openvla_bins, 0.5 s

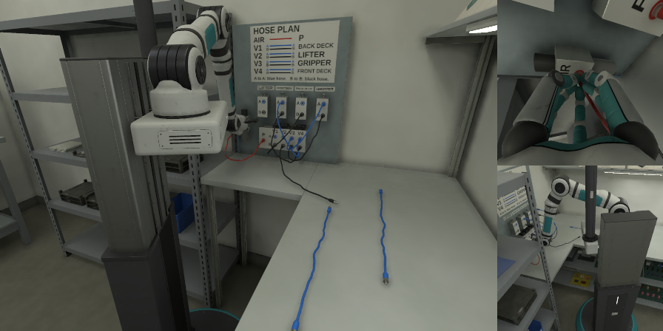R -39 -214 1444, 17 -10 98, -67 71 19, 10, tips 0 -13 146, 13 -4 147, 7 10 146, -8 11 147, -12 -4 147. Base. Camera 530, -2 -93 -37

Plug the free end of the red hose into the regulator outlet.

128 128 130 128 128 128 0 128 128 128 128 128 128 128 129 129 128 127 128 128 128 128 128 128 128
